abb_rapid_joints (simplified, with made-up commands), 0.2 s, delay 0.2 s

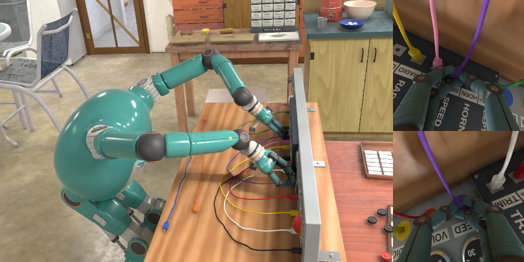R joints 137 66 -106 86 73 -43 -9, 763 -204 882, 72 8 -69, 18 94 30, 0, tips 0 -10 144, 12 13 147, -12 -3 141. L joints 142 56 -108 93 64 -56 15, 722 118 881, 72 2 -70, -29 91 -28, 0, tips 0 9 144, 12 -14 147, -12 3 142. Torso joints 299. Base. Camera 799 -1382 1717, -25 84 -47, 97 24 -8
T_ROB_R: MoveAbsJ [136.9,66.3,-106.4,85.6,72.5,-42.6,-9.1], v10, fine, tool0;
T_ROB_R: g_MoveTo 0.0;
T_ROB_R: Set_thumb [0.0,-10.1,144.0];
T_ROB_R: Set_index [11.5,13.1,147.0];
T_ROB_R: Set_middle [-11.5,-3.0,141.4];
T_ROB_L: MoveAbsJ [141.8,56.2,-107.5,93.0,64.5,-56.5,15.2], v10, fine, tool0;
T_ROB_L: g_MoveTo 0.0;
T_ROB_L: Set_thumb [0.0,9.3,143.7];
T_ROB_L: Set_index [11.5,-13.8,146.9];
T_ROB_L: Set_middle [-11.5,3.0,142.4];
Set_torso [298.7];
Set_base [0.0,0.0,0.0];

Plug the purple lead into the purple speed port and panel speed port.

T_ROB_R: MoveAbsJ [138.4,68.2,-106.2,88.9,71.4,-44.5,-7.3], v80, fine, tool0;
T_ROB_R: g_MoveTo 12.2;
T_ROB_R: Set_thumb [0.0,-18.1,144.3];
T_ROB_R: Set_index [11.5,20.6,146.3];
T_ROB_R: Set_middle [-11.5,11.0,143.3];
T_ROB_L: MoveAbsJ [143.9,57.6,-107.5,96.5,64.7,-59.1,17.3], v80, fine, tool0;
T_ROB_L: g_MoveTo 11.0;
T_ROB_L: Set_thumb [0.0,16.9,144.0];
T_ROB_L: Set_index [11.5,-20.6,146.3];
T_ROB_L: Set_middle [-11.5,-9.7,144.4];
Set_torso [299.6];
Set_base [0.3,0.0,0.0];
